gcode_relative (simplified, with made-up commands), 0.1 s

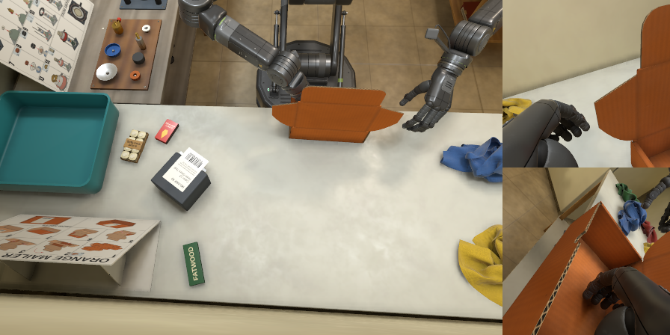R 561 -33 778, 25 -1 -97, 10 99 2, 65, tips 15 7 124, 21 86 125, 4 87 125, -12 88 122, -27 87 110. L 600 199 897, 13 -47 -87, -99 3 -16, 66, tips 15 -7 124, 21 -87 125, 4 -87 125, -12 -88 122, -27 -89 109. Base. Camera 1103 -159 1709, -37 -6 -93, -6 100 -4

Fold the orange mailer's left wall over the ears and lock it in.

T1 G91 G1 X0.0 Y0.0 Z0.0 A0.0 B0.0 C0.0 S64.1
T2 G91 G1 X-15.5 Y-9.7 Z0.1 A0.9 B-0.1 C0.2 S65.3
